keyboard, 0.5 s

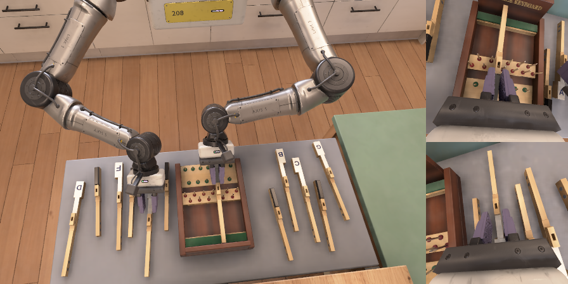R -156 830 231, 3 68 -73, -100 0 -5, 23. L 36 796 305, 7 68 -73, -99 -1 -10, 12. Camera 871, 3 88 47, 100 -3 0

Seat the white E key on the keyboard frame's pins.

R> f10 s3 L> f11 w1 x12
